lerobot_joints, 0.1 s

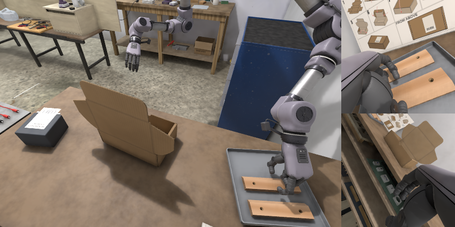R joints -12 6 115 48 -69 -69, 399 -165 61, 29 15 -94, 39 88 26, 41, tips 15 19 125, 23 75 126, 5 75 125, -13 75 122, -34 75 109. L joints -34 54 82 2 -32 101, 298 684 33, 16 -1 -99, -48 -88 -7, 27, tips 16 -17 110, 23 -75 111, 5 -44 74, -11 -40 66, -27 -38 60. Torso joints 591. Base. Camera 715 713 561, -39 -61 -69, -85 53 1
{"right_j1.pos": -12.4, "right_j2.pos": 5.9, "right_j3.pos": 115.4, "right_j4.pos": 48.0, "right_j5.pos": -69.4, "right_j6.pos": -69.4, "right_grip.pos": 43, "right_thumb_x.pos": 15.0, "right_thumb_y.pos": 18.7, "right_thumb_z.pos": 124.8, "right_index_x.pos": 23.0, "right_index_y.pos": 74.9, "right_index_z.pos": 125.8, "right_middle_x.pos": 5.0, "right_middle_y.pos": 74.9, "right_middle_z.pos": 125.3, "right_ring_x.pos": -13.3, "right_ring_y.pos": 75.1, "right_ring_z.pos": 121.7, "right_little_x.pos": -34.0, "right_little_y.pos": 75.4, "right_little_z.pos": 109.4, "left_j1.pos": -34.0, "left_j2.pos": 54.3, "left_j3.pos": 81.5, "left_j4.pos": 1.6, "left_j5.pos": -32.0, "left_j6.pos": 100.6, "left_grip.pos": 28, "left_thumb_x.pos": 15.6, "left_thumb_y.pos": -17.5, "left_thumb_z.pos": 110.0, "left_index_x.pos": 23.5, "left_index_y.pos": -75.5, "left_index_z.pos": 110.9, "left_middle_x.pos": 5.0, "left_middle_y.pos": -43.5, "left_middle_z.pos": 73.8, "left_ring_x.pos": -11.3, "left_ring_y.pos": -40.5, "left_ring_z.pos": 66.1, "left_little_x.pos": -27.1, "left_little_y.pos": -37.9, "left_little_z.pos": 59.6, "t1.pos": 591.3, "forward.pos": 0.0, "left.pos": 0.0, "turn_left.pos": 0.0}

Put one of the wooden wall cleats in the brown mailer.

{"right_j1.pos": -12.4, "right_j2.pos": 5.8, "right_j3.pos": 115.4, "right_j4.pos": 47.9, "right_j5.pos": -69.5, "right_j6.pos": -69.4, "right_grip.pos": 42, "right_thumb_x.pos": 15.1, "right_thumb_y.pos": 18.8, "right_thumb_z.pos": 124.8, "right_index_x.pos": 23.1, "right_index_y.pos": 74.8, "right_index_z.pos": 125.9, "right_middle_x.pos": 5.0, "right_middle_y.pos": 75.0, "right_middle_z.pos": 125.3, "right_ring_x.pos": -13.2, "right_ring_y.pos": 75.2, "right_ring_z.pos": 121.7, "right_little_x.pos": -33.8, "right_little_y.pos": 74.8, "right_little_z.pos": 109.4, "left_j1.pos": -34.0, "left_j2.pos": 54.2, "left_j3.pos": 81.6, "left_j4.pos": 1.0, "left_j5.pos": -32.4, "left_j6.pos": 100.9, "left_grip.pos": 32, "left_thumb_x.pos": 15.5, "left_thumb_y.pos": -15.2, "left_thumb_z.pos": 108.9, "left_index_x.pos": 23.5, "left_index_y.pos": -78.1, "left_index_z.pos": 109.9, "left_middle_x.pos": 5.0, "left_middle_y.pos": -43.5, "left_middle_z.pos": 74.7, "left_ring_x.pos": -11.3, "left_ring_y.pos": -40.7, "left_ring_z.pos": 66.1, "left_little_x.pos": -26.9, "left_little_y.pos": -38.1, "left_little_z.pos": 59.6, "t1.pos": 591.3, "forward.pos": 0.2, "left.pos": 0.0, "turn_left.pos": 0.0}
